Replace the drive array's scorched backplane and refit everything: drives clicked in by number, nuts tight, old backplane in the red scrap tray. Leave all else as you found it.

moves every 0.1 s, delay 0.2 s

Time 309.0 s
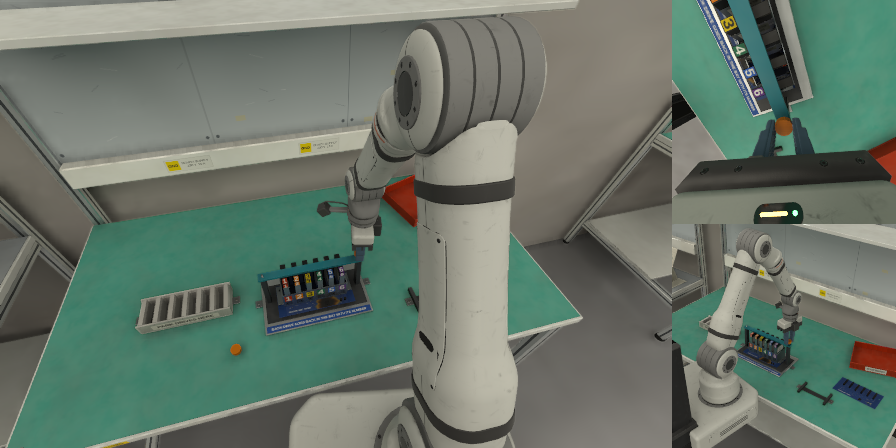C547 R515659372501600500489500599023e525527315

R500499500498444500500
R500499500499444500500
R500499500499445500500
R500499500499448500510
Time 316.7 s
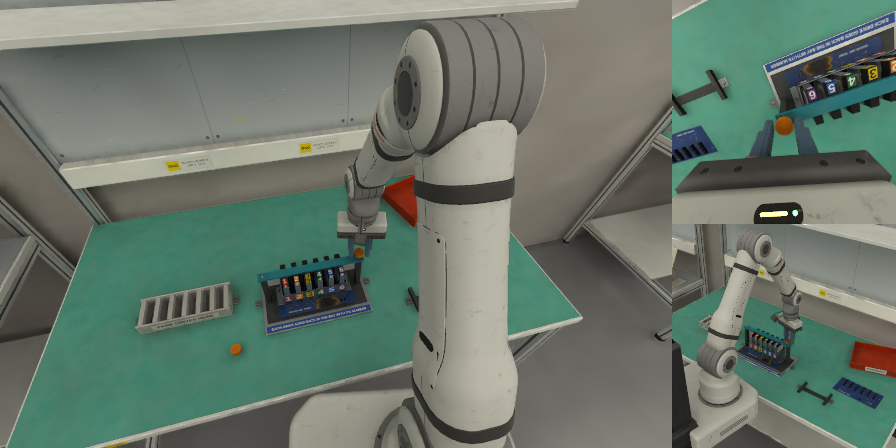C547 R515658372501600499400501502029e525527315

R500499500500519500500
R500499500500537500500
R500500500500544500500
R500500500500545499500
R500500500500545499500
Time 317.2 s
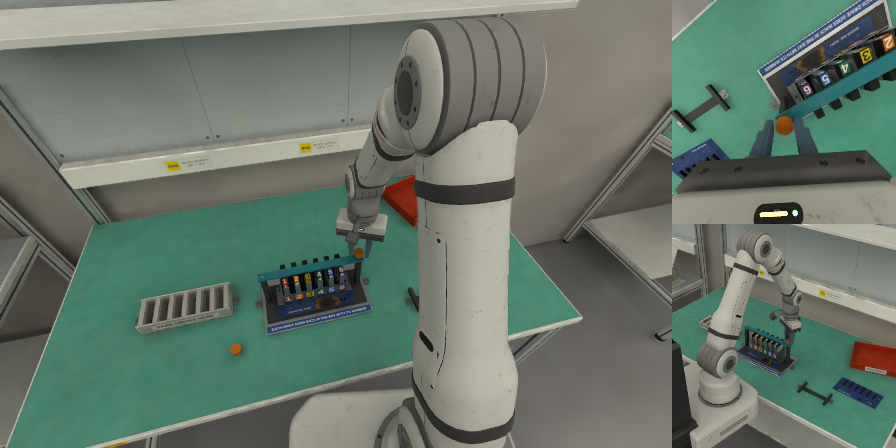C547 R515658372501600499404501529029e526527315

R499500500501544499500
R500500499501544499500
R500499499500544500500
R500499500500545500500
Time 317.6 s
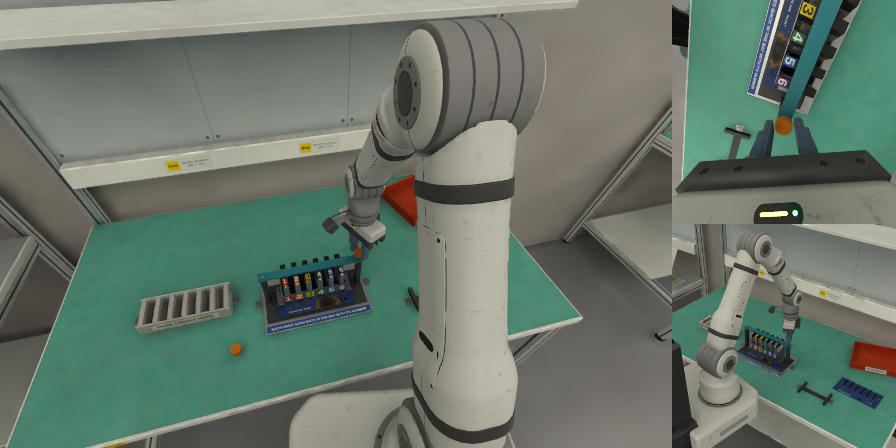C547 R515659372501600499443501582029e525527315

R500500500500542500500
R500500500500526500500
hold
hold
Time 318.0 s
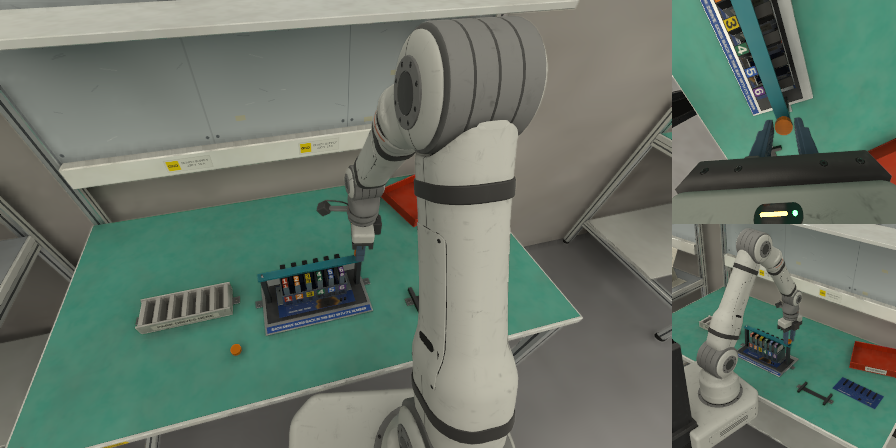C547 R514658372501600499505501600029e525527314

R500500500500500500471
hold
hold
hold
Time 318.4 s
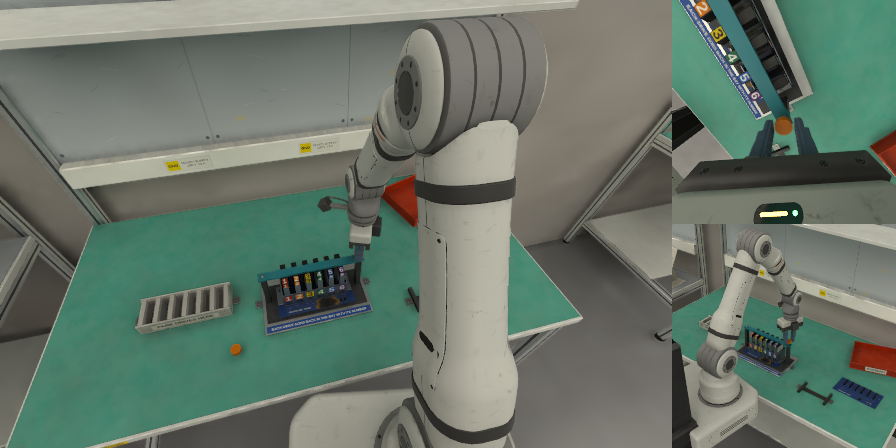C547 R515658372500600499513501599028e526527315

R500500500500497500500
R500500500500481500500
R500499500500464500500
R500499500500457500500
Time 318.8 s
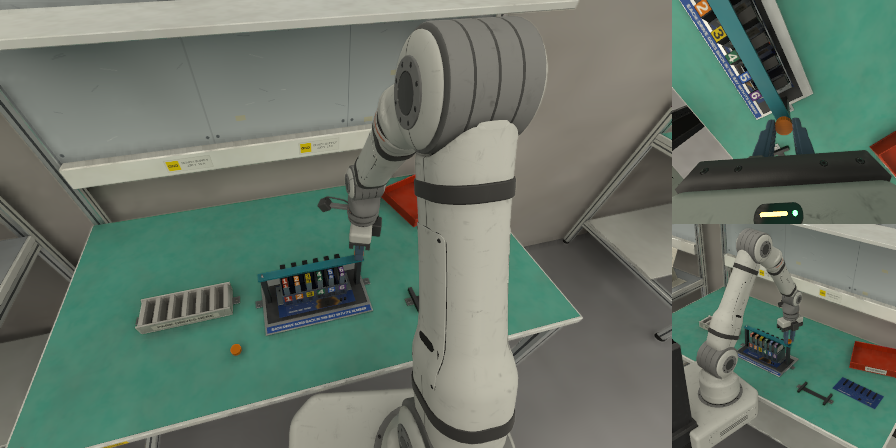C547 R515658372500600499511501599023e526527315

R500499500500456500500
R500499500500456501500
R500499500500455501500
R500499500500455500500
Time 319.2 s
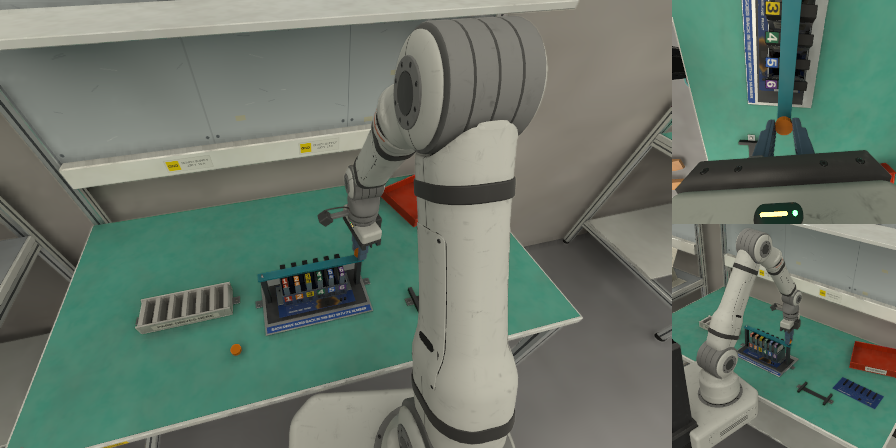C547 R515658372501600499454501589023e525527314

R500499500500456500500
R500499500499456501500
R500499500499458501500
R500499500500474500500
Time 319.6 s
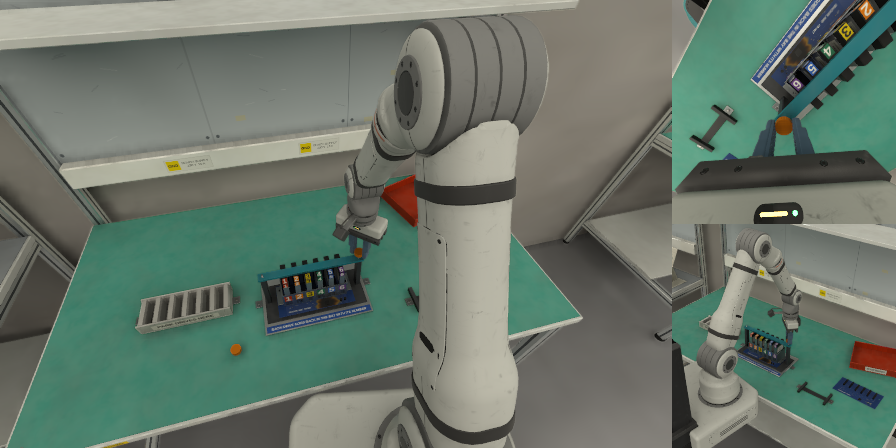C547 R515658372501600499409501541023e526527314

hold
R500500499500499500500
hold
hold
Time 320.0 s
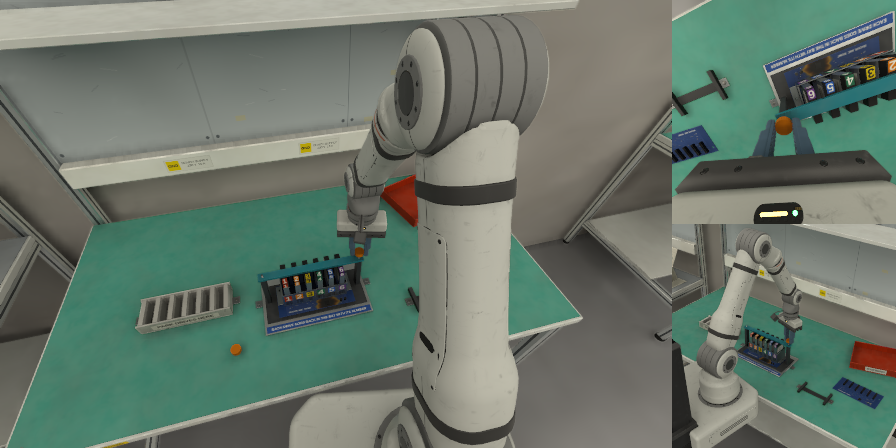C547 R515658372501600499400501502023e526527314

R500487500
R499478503500502500500
R496485516501509500500
R493501532500517500500
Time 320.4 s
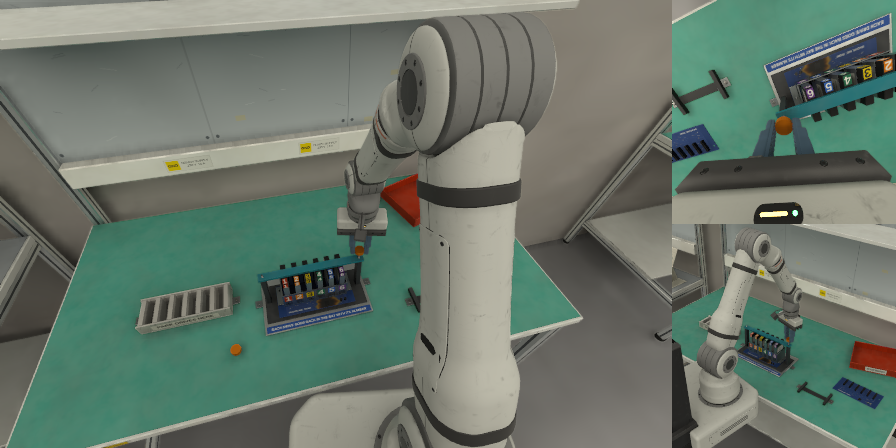C547 R515654372501600499400501503023e526526313

R491518542500521500500
R491530543500522500500
R491535542501523500500
R491537542501523500500
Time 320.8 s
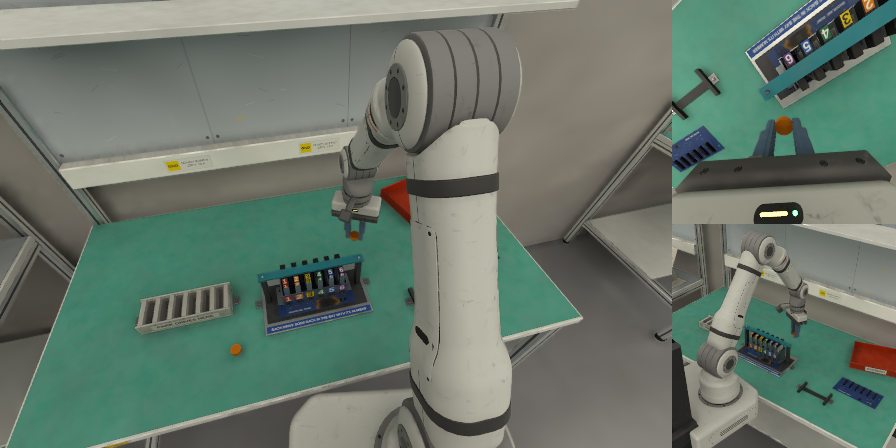C547 R512657386501600498404501528023e524530319

R492540538501520500500
R493543532502517500500
R495544520502511500500
R498543509501505500500
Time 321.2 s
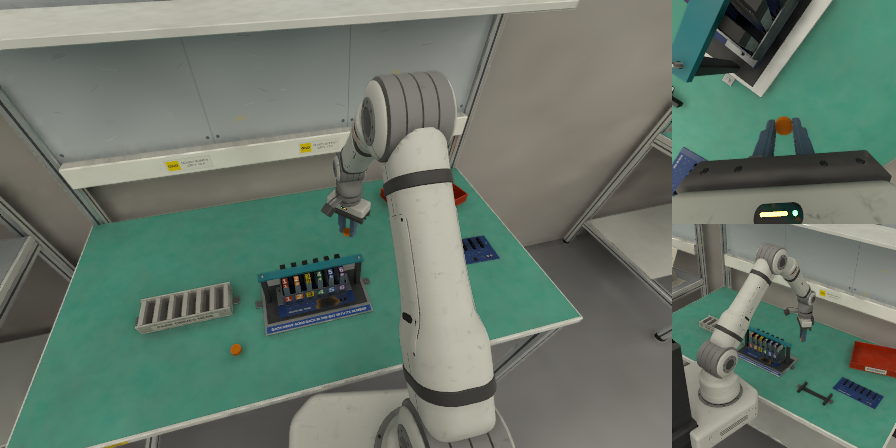C547 R508674403501600499417501556023e521546338

R500533502
R500520500
R500509499
hold
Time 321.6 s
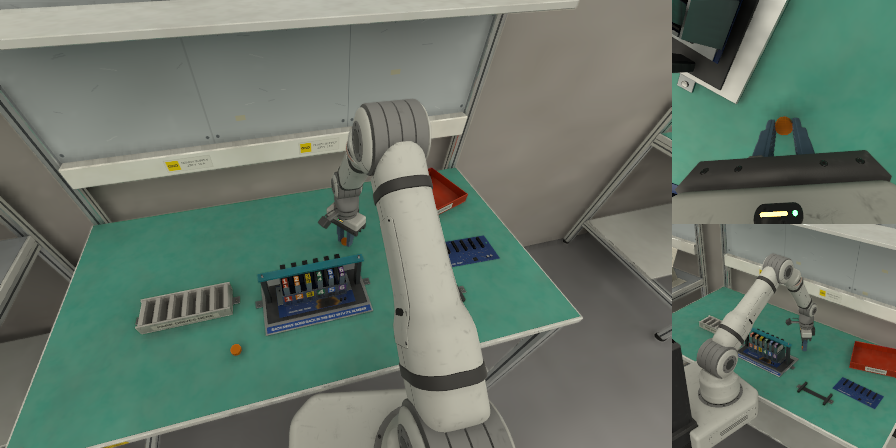C547 R507690407501600500422501562023e519559347

hold
R500502500500500500513
hold
hold
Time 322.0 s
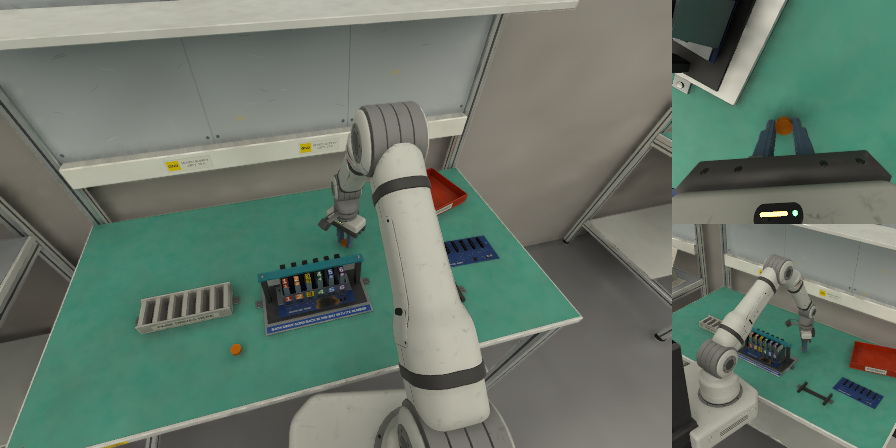C547 R507691407501600500422500562023e519560349

hold
R500492499
R500481499
R499468498
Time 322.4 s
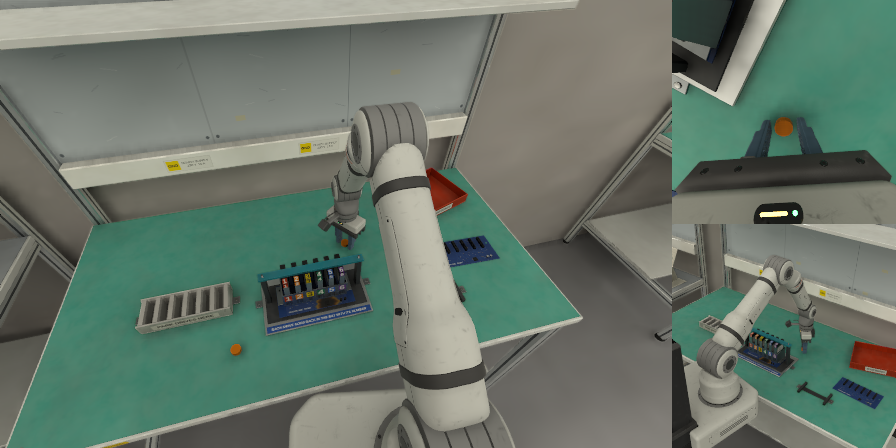C547 R507691407501600500422500562036e519561349

R498457495500502500500
R494453488499505500500
R488457477499510500500
R483466467500514500500
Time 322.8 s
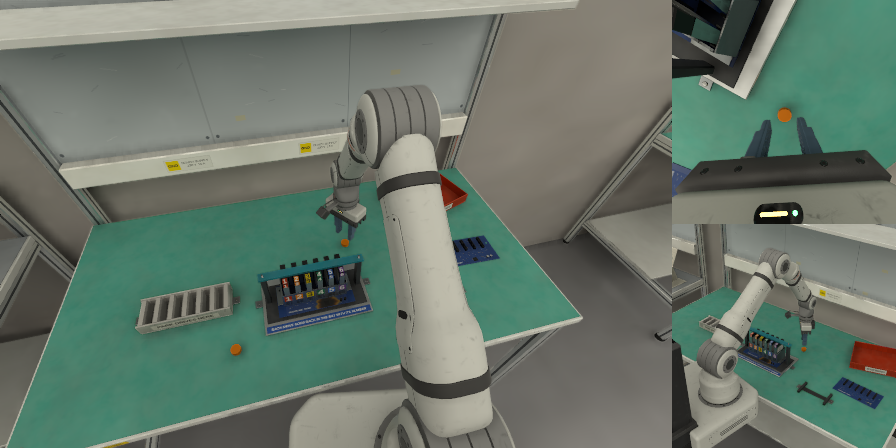C547 R506674405501600500424500565036e519549340

R479477459500517500500
R477484455500519500500
R476487454499520500500
R476487454499520500500
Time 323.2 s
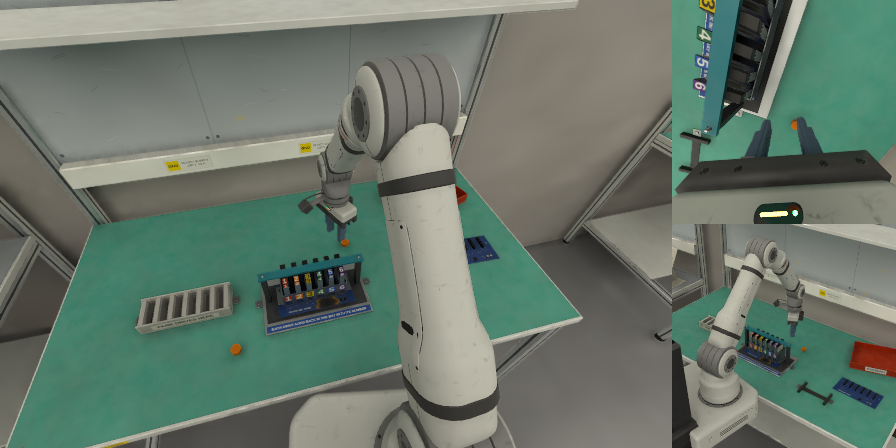C547 R498663391501600500439500579036e517539329

R476488454500520500500
R479489460500518500500
R484492470499514500500
R491495482499508500500
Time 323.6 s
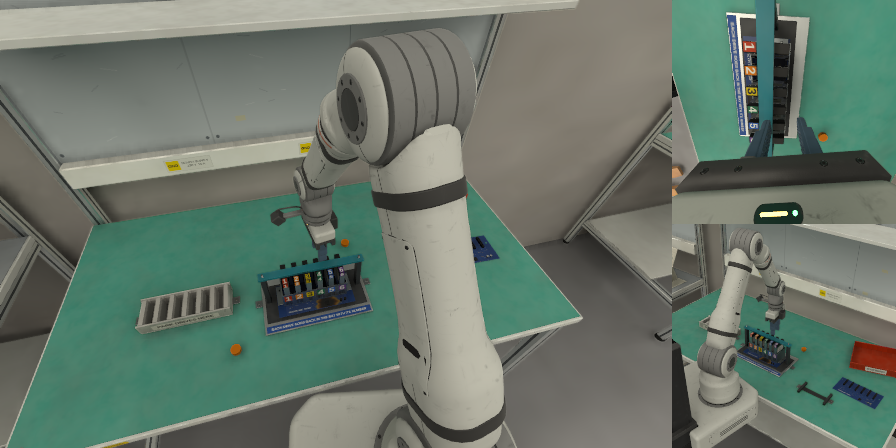C547 R488658371501600501465500594036e514530315

R496498493
hold
hold
R500511501500501501500
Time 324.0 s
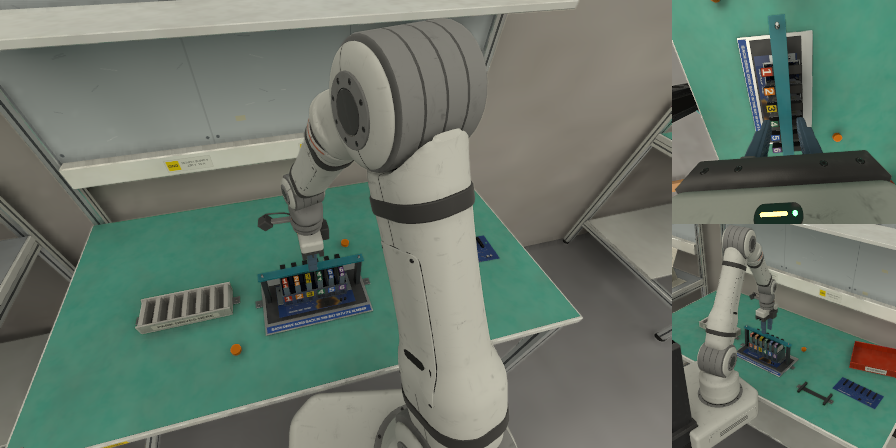C547 R484656364501600500475500597036e512527309

R500520502
R500519502
R500512501
R501506499
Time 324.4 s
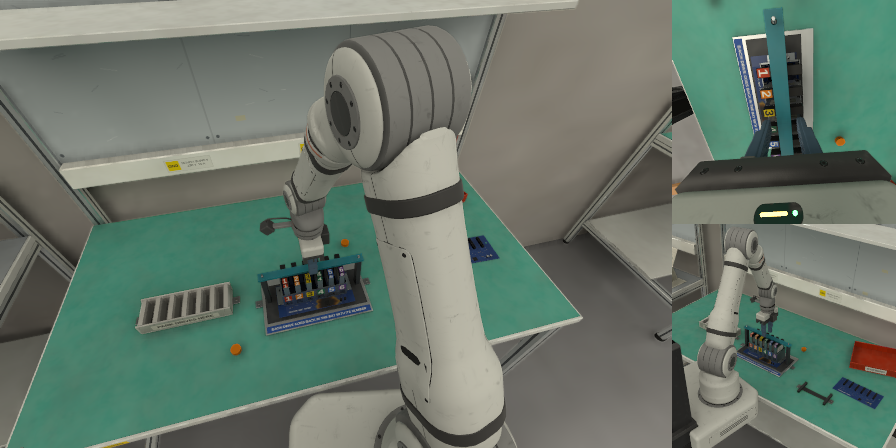C547 R484661365500600500476500597036e511529312

hold
R500500500
R500500500500499500464
hold
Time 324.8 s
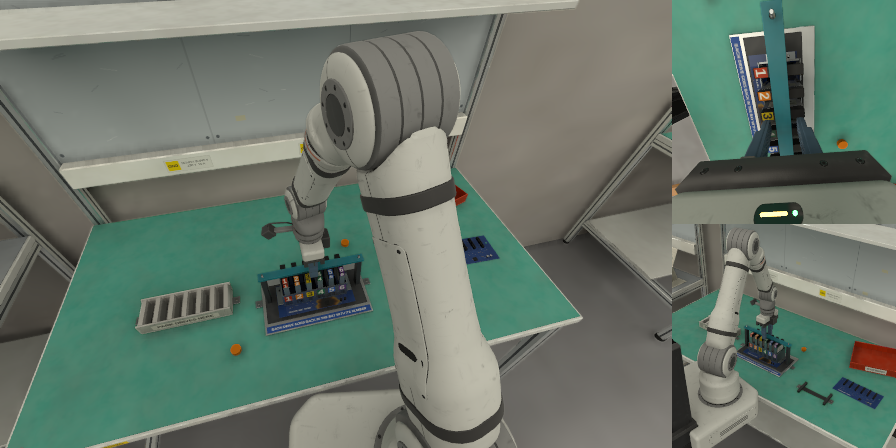C547 R485664365500600500476500597036e510530314

R500500500
hold
hold
hold
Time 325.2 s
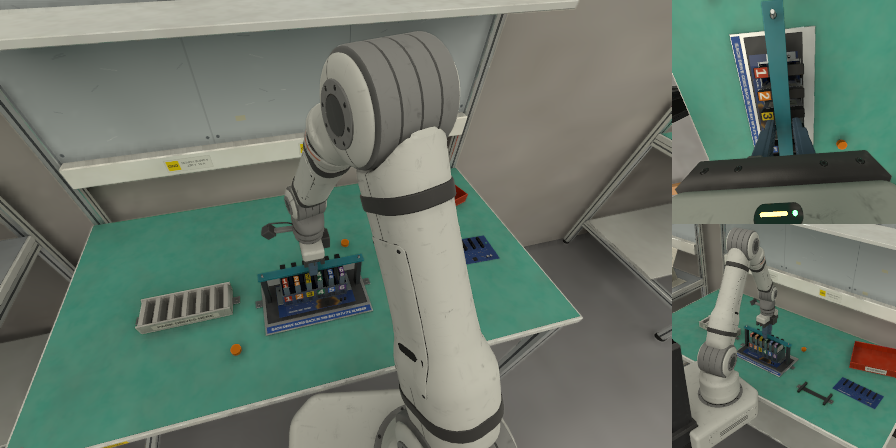C547 R485664365500600500475500597021e510530315

R500498500
R500491500
R500481500
R502466499
R505457499
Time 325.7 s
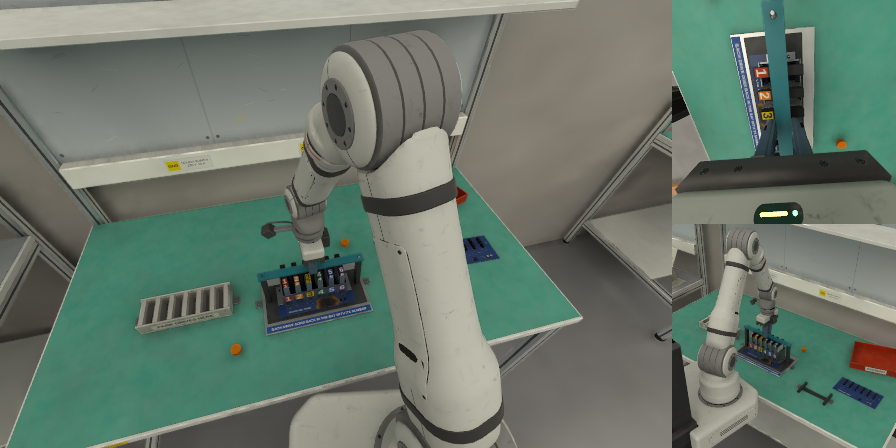C547 R485662365500600500475500597020e511530313

R520459499
R536471499
R547491499
R552508499499501500500
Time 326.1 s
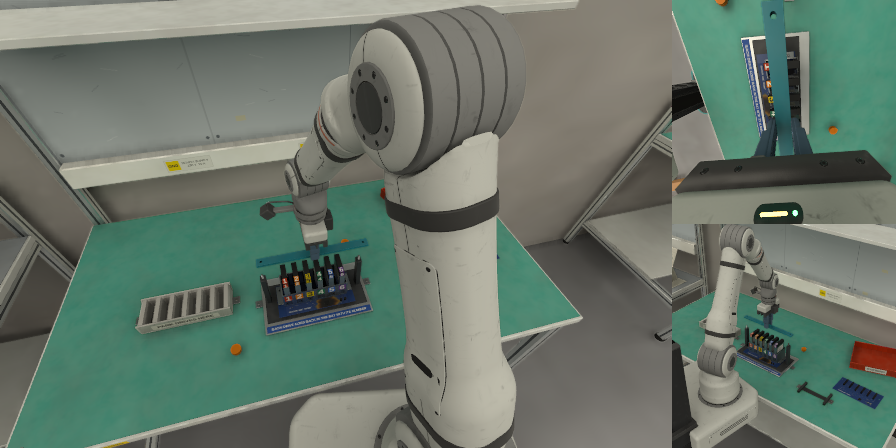C547 R488646365500600500475500597020e517523303

R553516500
R554518499
R554518498
R554518499
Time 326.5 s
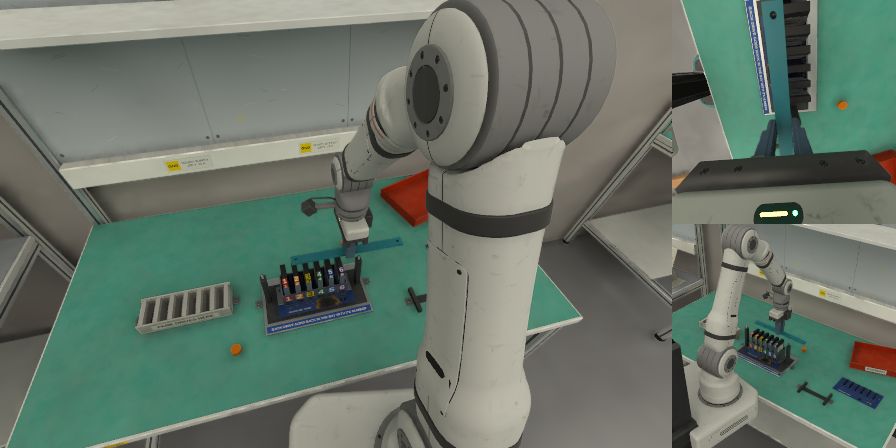C547 R510647364499600499476501597020e526521301

R554519499
R554519499
R554518499
R553518499
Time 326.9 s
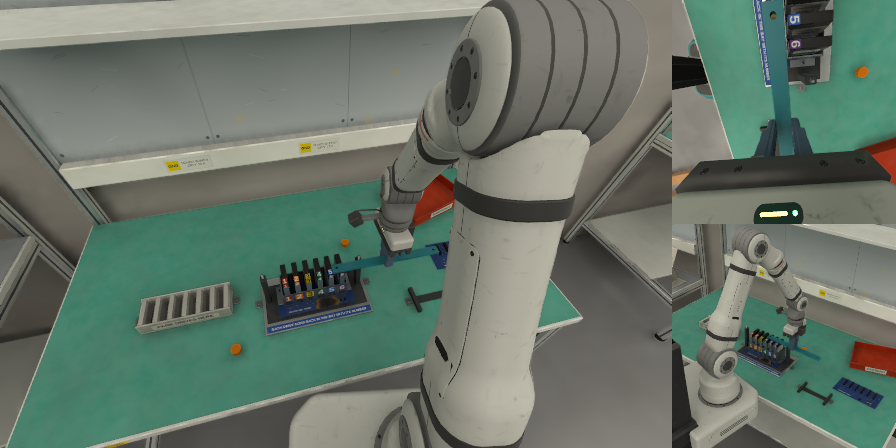C547 R533655363499600499476501597020e535522306

R552521499
R549527500
R540537500
R528545500
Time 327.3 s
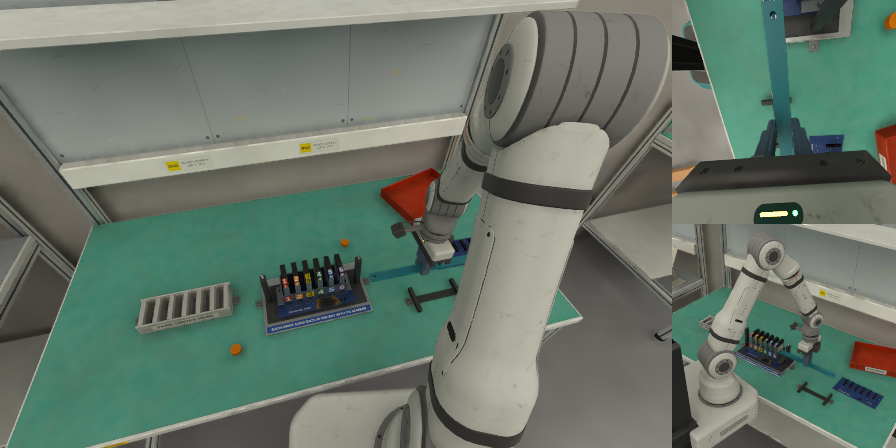C547 R556663363499600499476501597020e546526313

R515547500
R505544500
R501533500
R500521500
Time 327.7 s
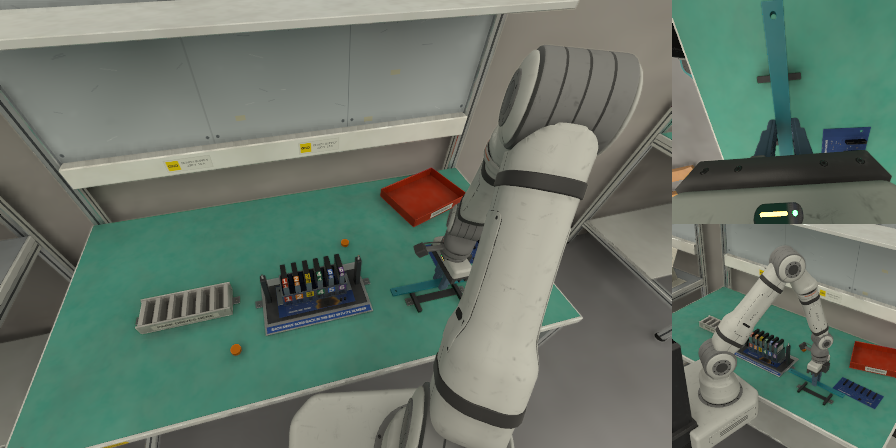C547 R569681362499600499476501597020e556537326

R500509500
R500503500
hold
hold
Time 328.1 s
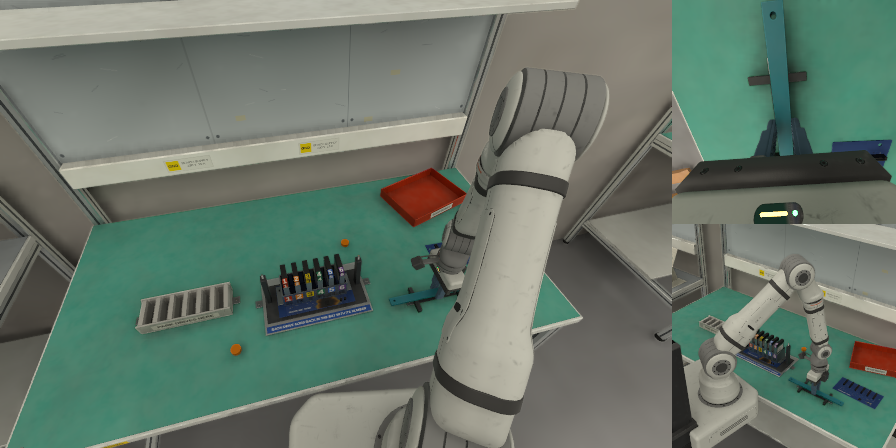C547 R569690363500600499476501597020e559544333

R499503500500500500513
hold
hold
R500503500
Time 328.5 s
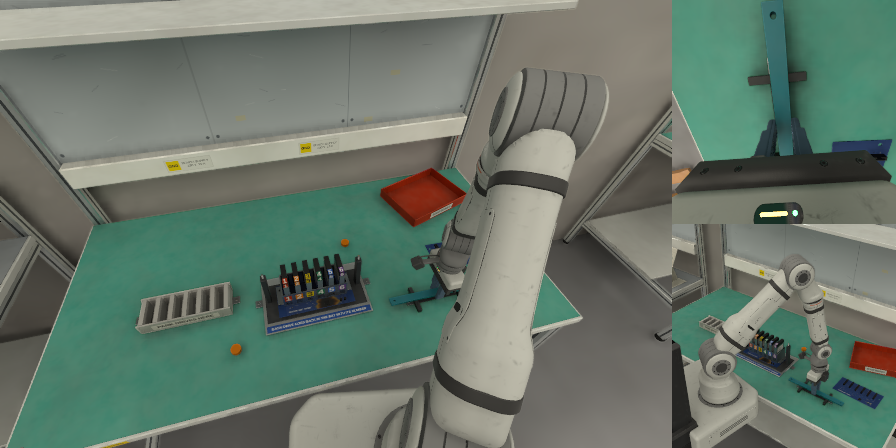C547 R569690363500600499476501597020e559544333

hold
hold
R500493500
R500481500500501500500
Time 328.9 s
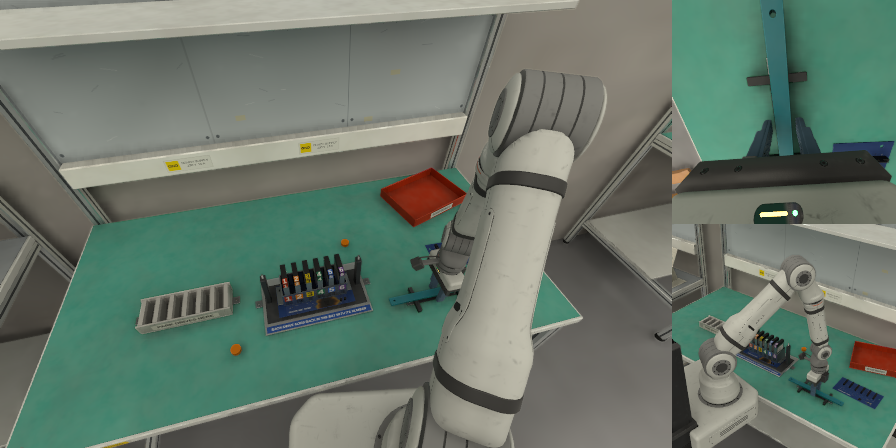C547 R569691362500600499476501597033e559544333

R499466499500507500500
R497453499500515500500
R487451499500521500485
R472458499500525500500
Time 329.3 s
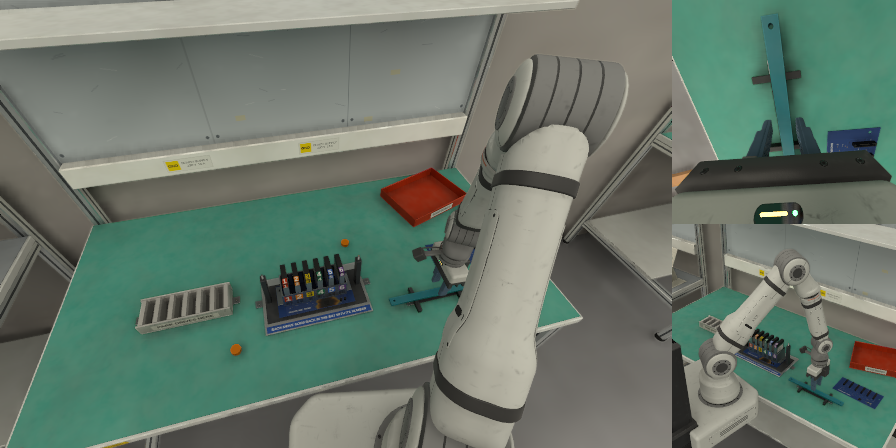C547 R569681362500600499483501599033e557539328

R458471499499525500500
R448485499499523500500
R444494499500522500500
R443497498500521500500
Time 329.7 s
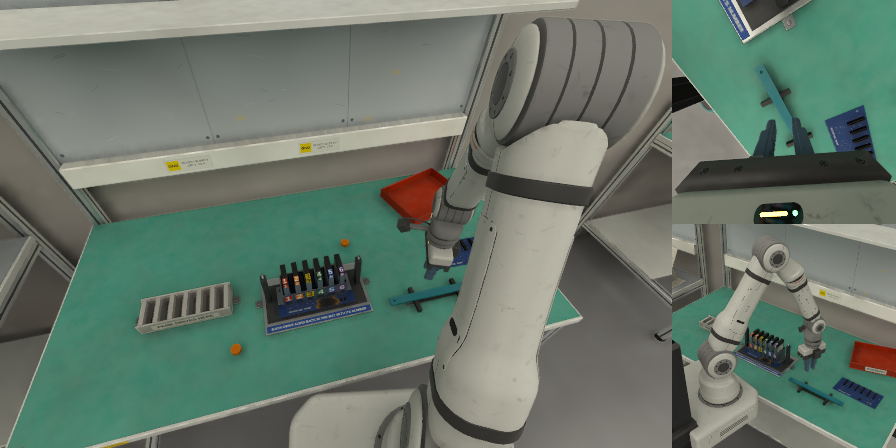C547 R555665362500600499519501598018e547527314

R443498498500521500500
R443499499500521501500
R443499499500521501500
R443498499500521501500
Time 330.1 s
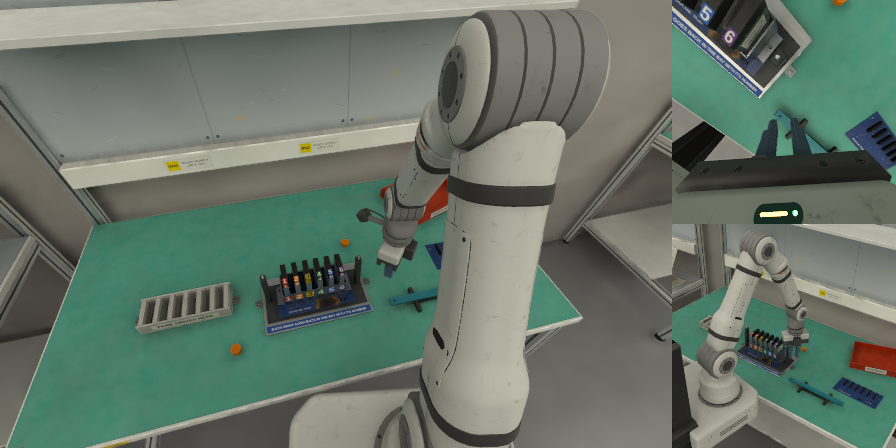C547 R531663362501600500549500587018e534525312

R443498499500521500500
R443498498500521500500
R443498499500521501500
R443498499500521501500
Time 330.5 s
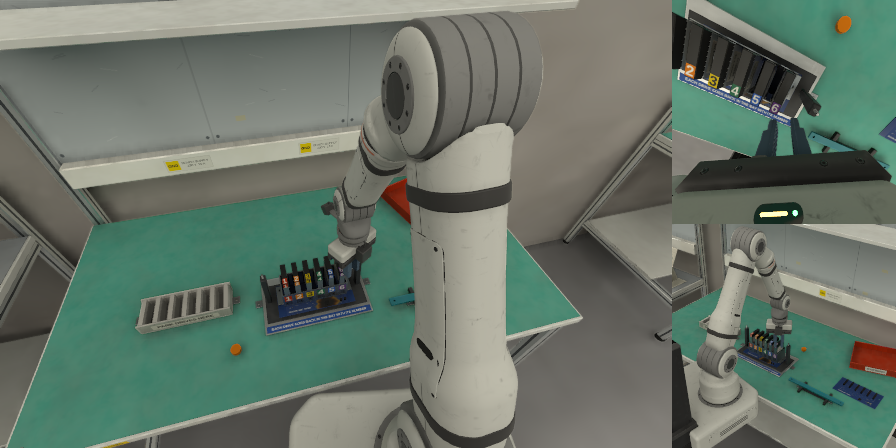C547 R506662361501600500574499568018e522526311

R443498499500520501500
R442498499500520501500
R449498499500518501500
R461499499500514501500
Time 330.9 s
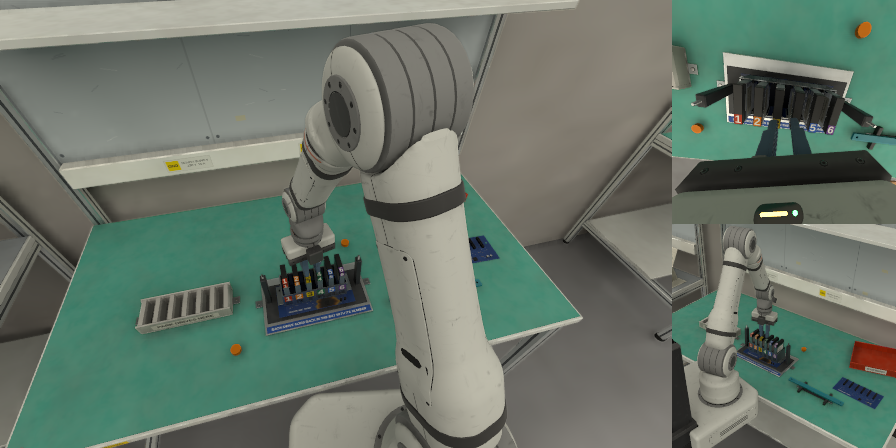C547 R481661361501600500591499542018e511528311

R476500500500509501500
R490500500
R498500500500501500500
hold
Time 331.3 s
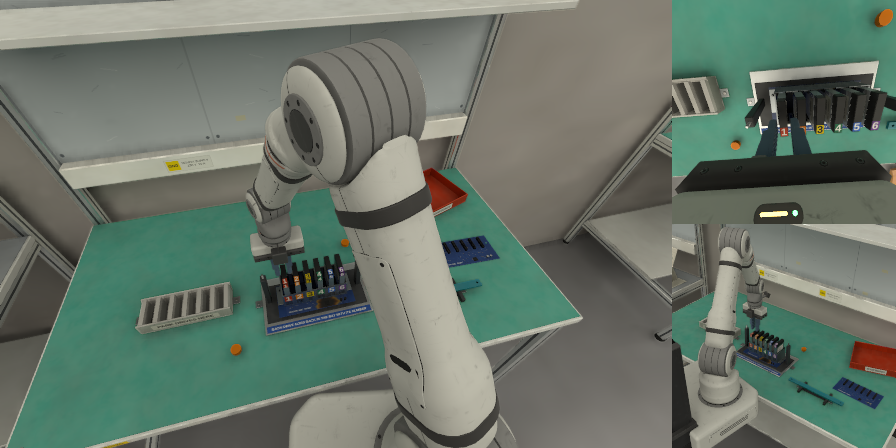C547 R467661360500600500597500525018e503531311

hold
R500505502
R501511502
R500517502
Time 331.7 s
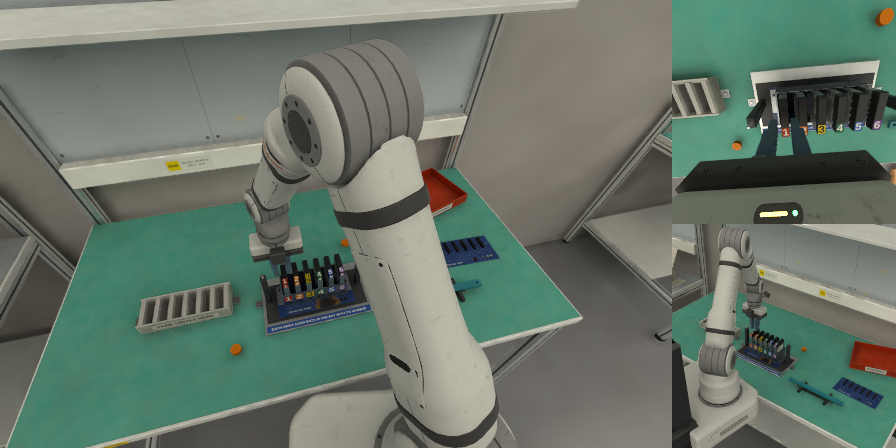C547 R467661360501600500597499524018e502531311

R500520501
R500513500
hold
hold
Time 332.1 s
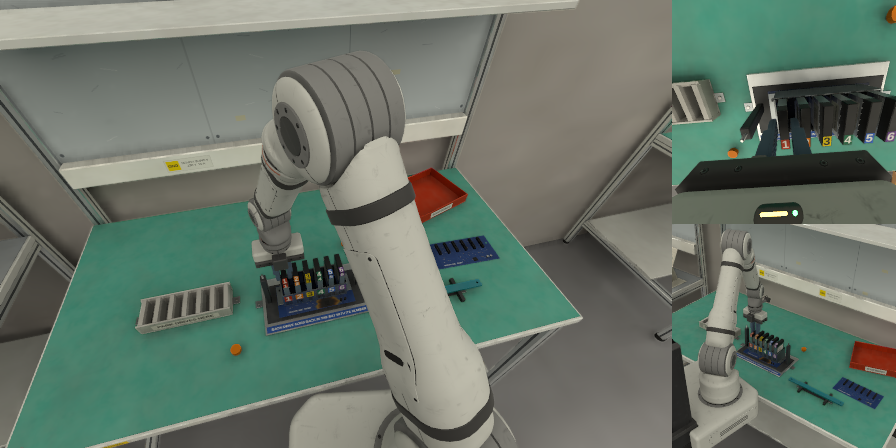C547 R467668361501600500597499524018e500534315

R500500500500500500482
hold
hold
hold
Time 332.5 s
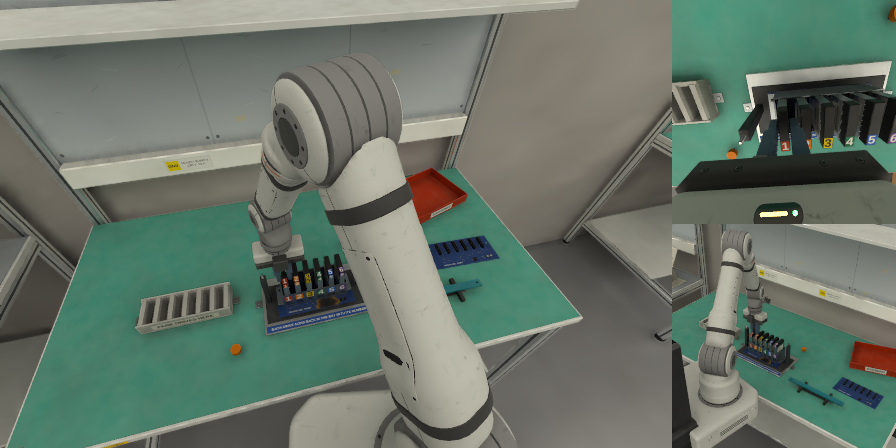C547 R467668361501600500597500524013e499535315

R500498500
R500493500
R500486500
R501481499
R500480500
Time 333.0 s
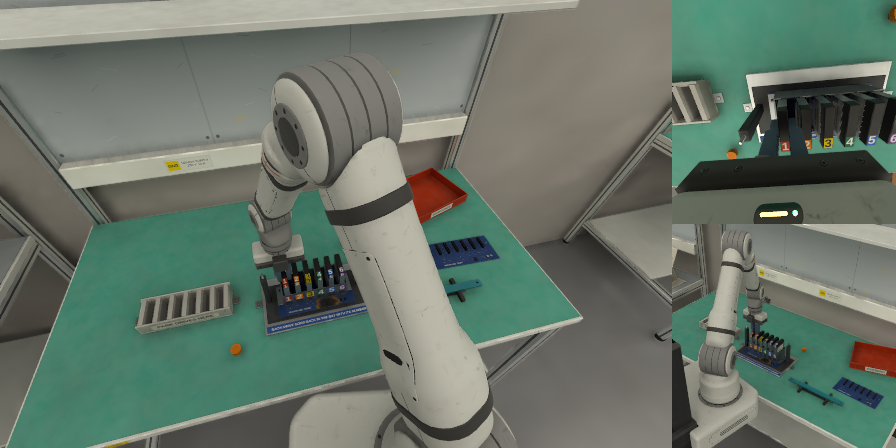C547 R467668361501600500597499524013e500534315

R500475500
R500468500
R500457499
R497451498
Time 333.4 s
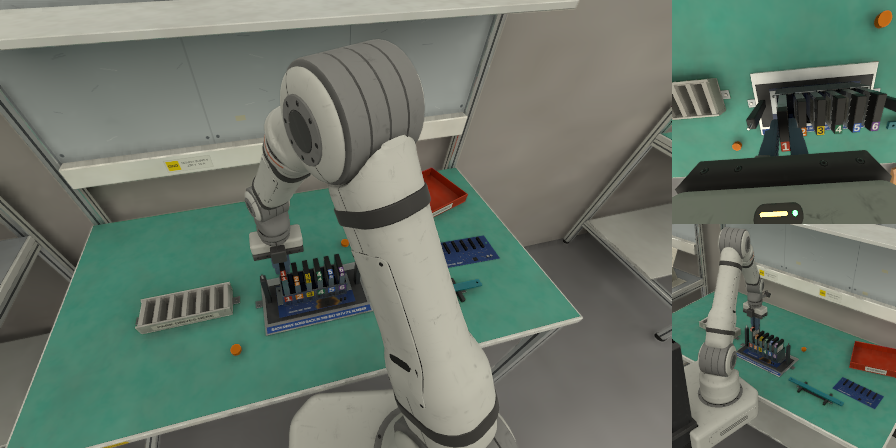C547 R467659361501600500597499524013e503530310

R484454497
R469464495
R457483493
R450500491500500499500
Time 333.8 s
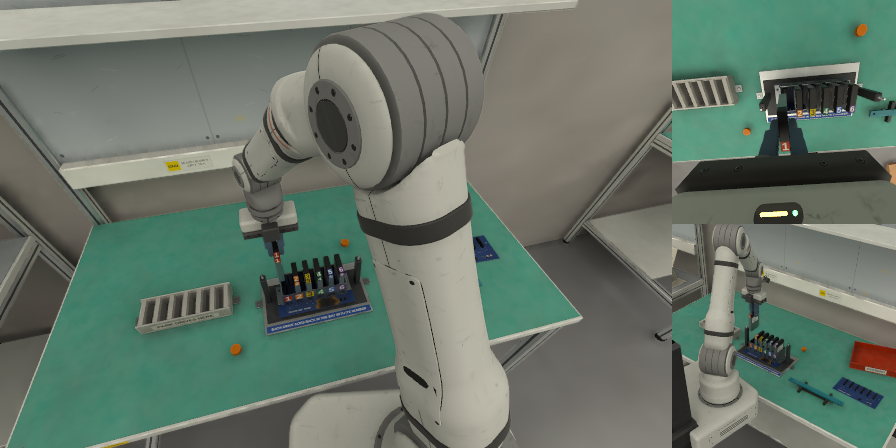C547 R464639361501600500597500524013e508524301

R448509491
R448511491
R448511491500500500500
R448511491
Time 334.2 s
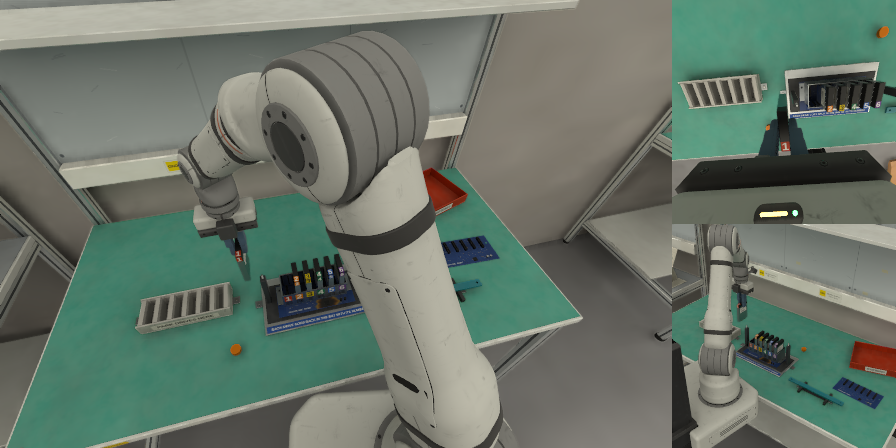C547 R444637357502600500597498524013e499528301

R448512492
R449511491501500500500
R449511491501500499500
R448511491
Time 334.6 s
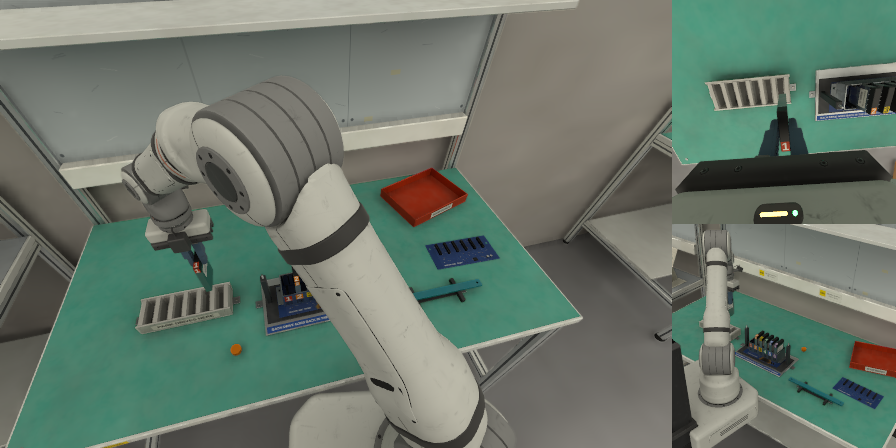C547 R421642353503600500597497524013e484537304

R448511492
R449511492500500500500
R450514491
R454518492500500500500
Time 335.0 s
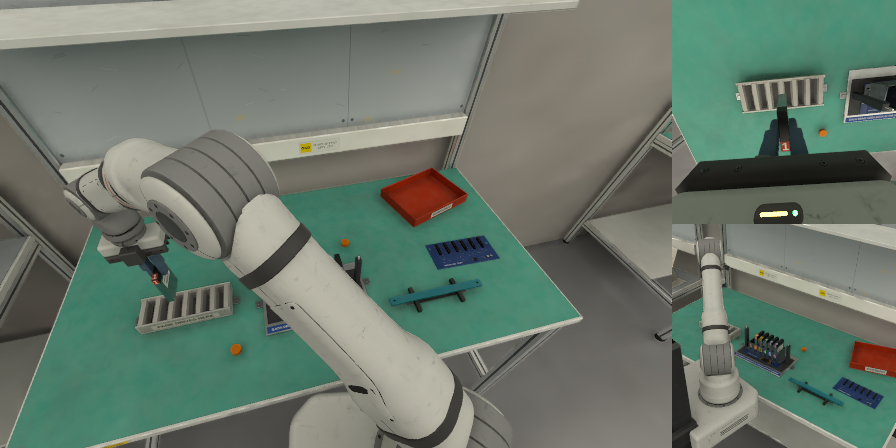C547 R398647350504600501597496524013e469550305

R470522495
R487523498
R497514500
hold
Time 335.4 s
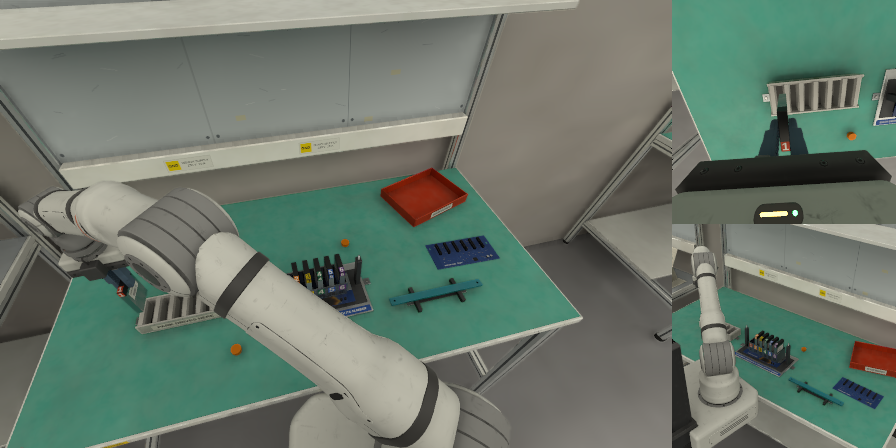C547 R379657346505600501597495524013e455569306

hold
hold
hold
hold
R500505501
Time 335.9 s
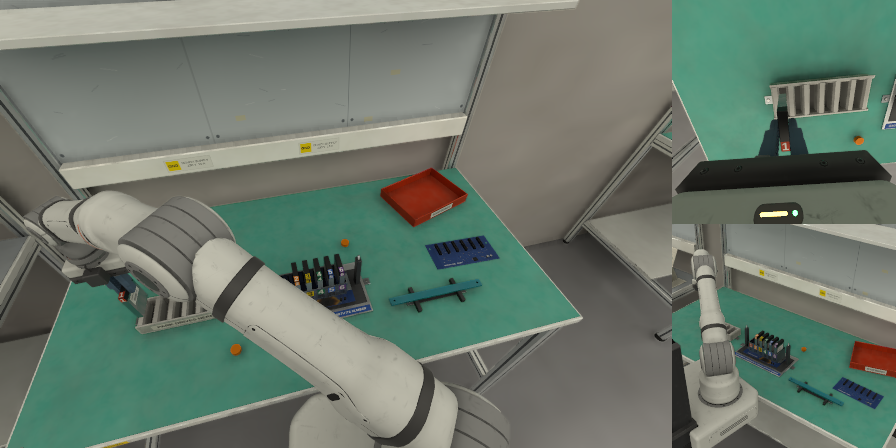C547 R379659346505600501597495524013e455569306

R500511501500500499500
R500514502
R500515502
R500519501
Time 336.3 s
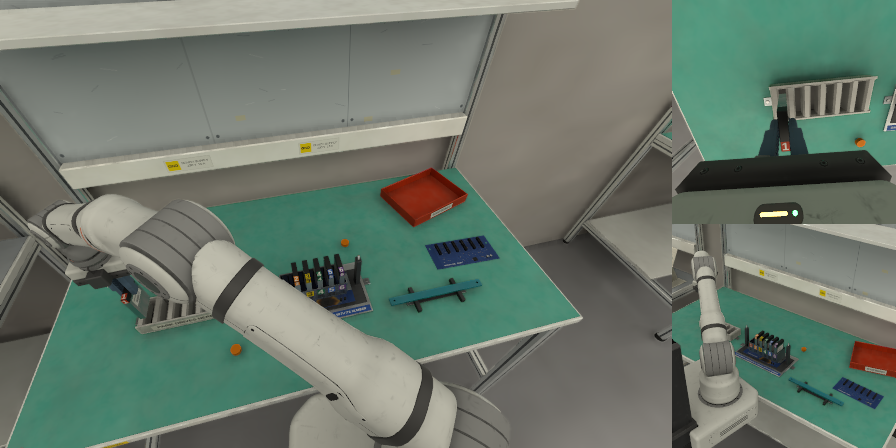C547 R379662347506600501597494524013e454571307

R499523500
R499519499
R499511499
R500505499
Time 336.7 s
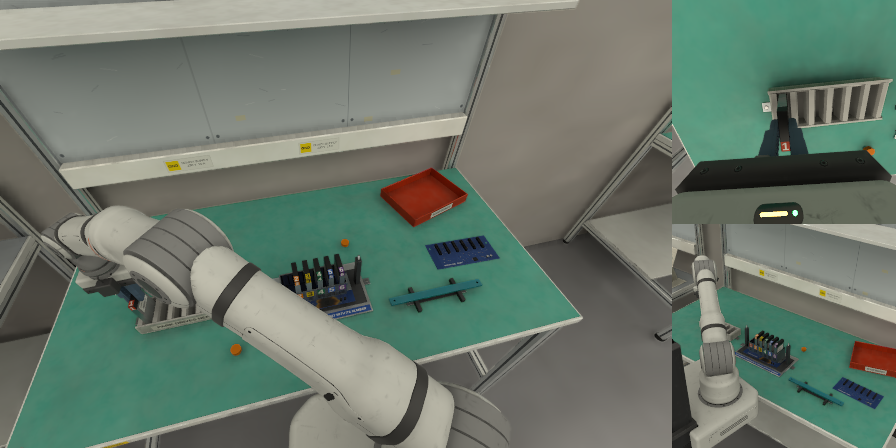C547 R378671347506600501597494524013e452576308

hold
hold
R499501500500500500510
R499501500500500500506
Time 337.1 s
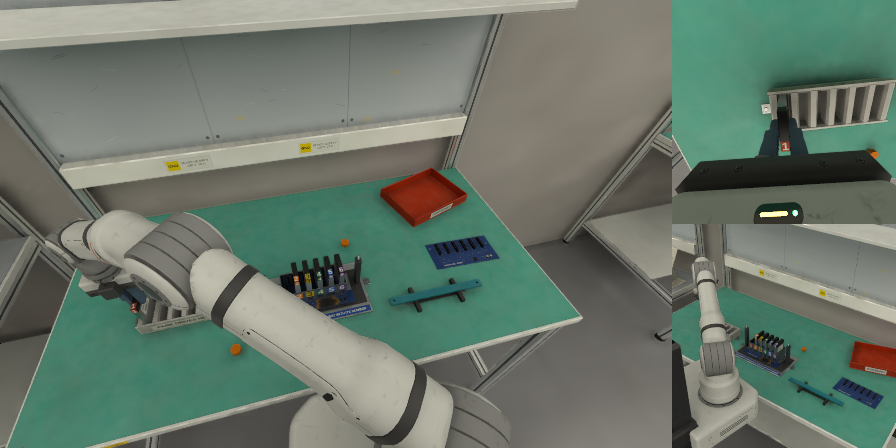C547 R378673347506600501597494524013e451577308

hold
hold
R501494500
R500483500
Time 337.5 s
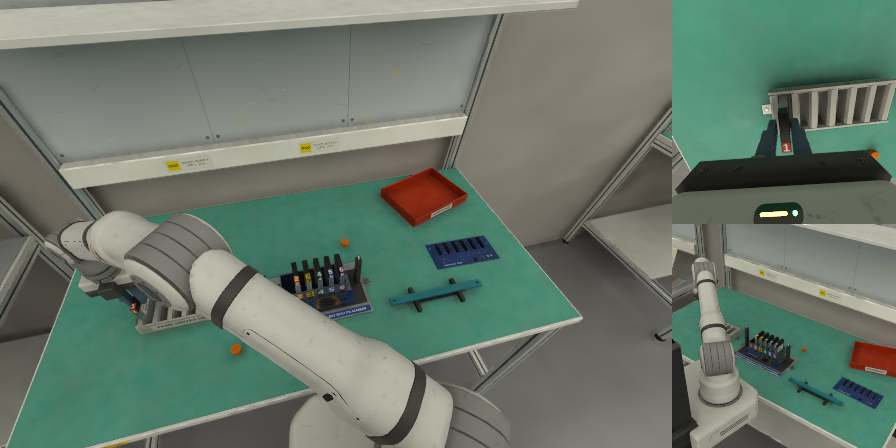C547 R378673347506600501597494524019e451578308

R500469500
R501457500
R510454501
R524459504
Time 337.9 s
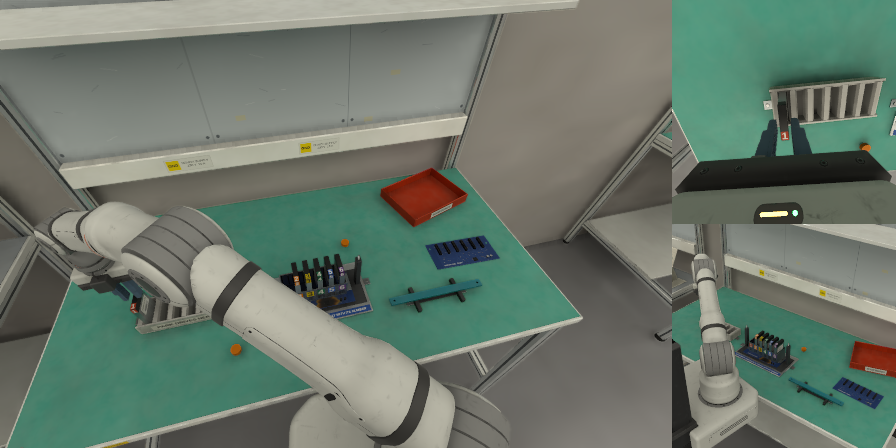C547 R378664347506600501597494524019e453574307

R537471506499500501500
R546486508
R550496508
R551499509500500500500
